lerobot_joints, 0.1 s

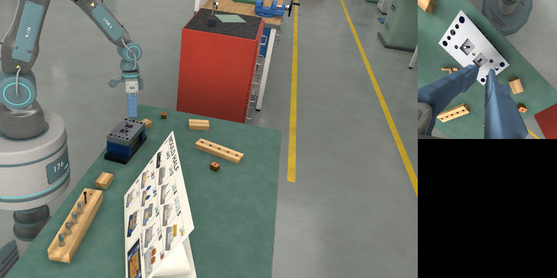R joints -35 13 129 -11 37 16, 371 206 139, 8 -8 -99, -45 88 -11, 19. Torso joints 195. Base. Camera 906 -1093 924, -14 83 -53, 97 23 11
{"j1.pos": -35.1, "j2.pos": 12.8, "j3.pos": 129.2, "j4.pos": -10.6, "j5.pos": 37.3, "j6.pos": 16.3, "grip.pos": 21, "t1.pos": 194.6, "forward.pos": 0.0, "left.pos": 0.0, "turn_left.pos": 0.0}

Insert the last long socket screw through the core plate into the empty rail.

{"j1.pos": -27.7, "j2.pos": 10.4, "j3.pos": 133.2, "j4.pos": -10.7, "j5.pos": 35.4, "j6.pos": 10.5, "grip.pos": 22, "t1.pos": 194.6, "forward.pos": 0.1, "left.pos": 0.1, "turn_left.pos": 0.0}
